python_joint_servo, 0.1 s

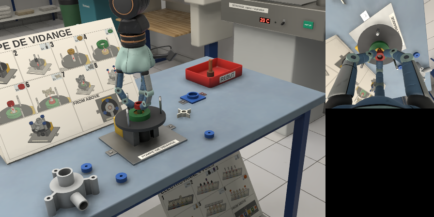R joints -30 34 85 -5 54 -87, 478 280 112, 0 0 -100, -49 87 0, 19, tips 0 -16 147, 16 9 146, -15 8 147. Torso joints 274. Base. Camera -247 751 514, 72 -54 -44, -62 -78 -5
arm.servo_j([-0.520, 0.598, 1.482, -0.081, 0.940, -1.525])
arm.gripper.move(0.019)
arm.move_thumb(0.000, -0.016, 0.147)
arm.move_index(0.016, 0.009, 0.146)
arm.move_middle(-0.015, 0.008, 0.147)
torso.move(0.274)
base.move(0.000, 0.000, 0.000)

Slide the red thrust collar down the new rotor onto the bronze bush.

arm.servo_j([-0.518, 0.605, 1.490, -0.081, 0.926, -1.526])
arm.gripper.move(0.004)
arm.move_thumb(0.000, -0.008, 0.143)
arm.move_index(0.006, 0.003, 0.141)
arm.move_middle(-0.005, 0.001, 0.141)
